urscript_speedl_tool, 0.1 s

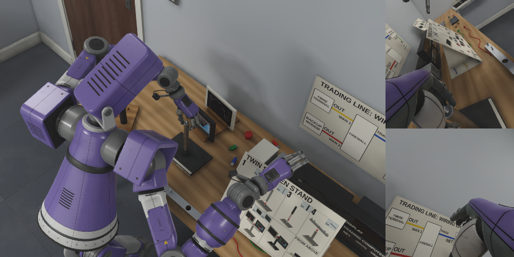R 356 1174 824, 61 57 55, 58 -79 18, 96, tips 15 -12 123, 21 106 124, 4 106 125, -12 107 122. L 16 1337 1133, -1 100 1, -83 -2 55, 26, tips 15 -27 124, 24 -68 125, 6 -68 125, -10 -41 66. Base. Camera 2320, 2 77 64, 100 -3 0

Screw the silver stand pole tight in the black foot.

speedl(in_tool([0.000, 0.000, 0.000, 0.00, 0.00, 0.00]), a=5) # right
rq_move(0) # right
set_thumb([0.000, 0.000, 0.000]) # right
set_index([0.000, 0.000, 0.000]) # right
set_middle([0.000, 0.000, 0.000]) # right
set_ring([0.000, 0.000, 0.000]) # right
speedl(in_tool([-0.001, 0.002, -0.006, -0.07, -0.04, -1.27]), a=5) # left
rq_move(185) # left
set_thumb([0.000, 0.000, 0.000]) # left
set_index([0.000, 0.000, 0.000]) # left
set_middle([0.000, 0.000, 0.000]) # left
set_ring([0.000, 0.000, 0.000]) # left
set_base([0.000, 0.000, 0.00])
